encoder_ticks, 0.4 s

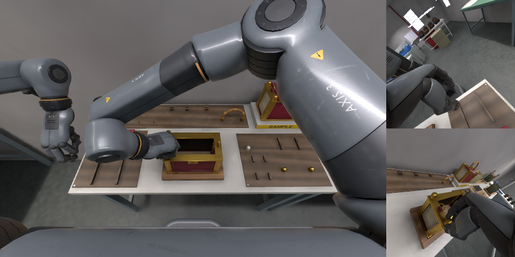R joints 110 9 -98 92 -87 97 -21, 351 92 936, 0 0 -100, 54 -84 0, 11, tips 16 33 123, 25 60 125, 6 60 124, -14 42 56. L joints 95 97 -116 105 -66 98 17, 352 371 969, 1 0 -100, 100 1 1, 33, tips 16 -22 124, 26 -71 125, 6 -71 124, -13 -40 67. Torso joints 661. Base. Head 0 55. Camera 122 0 1405, 57 0 -82, 0 -100 0
3294,2145,937,3096,1054,3147,1807,11,16,33,123,25,60,125,6,60,124,-14,42,56,3134,3149,723,3241,1300,3159,2241,33,16,-22,124,26,-71,125,6,-71,124,-13,-40,67,661,0,0,2048,2047,2674

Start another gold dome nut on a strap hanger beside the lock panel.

3290,2143,932,3097,1050,3142,1810,0,18,49,118,24,51,122,6,53,121,-13,42,57,3134,3149,723,3242,1300,3159,2242,33,16,-22,124,25,-71,125,6,-71,124,-13,-40,66,661,0,0,2048,2049,2674
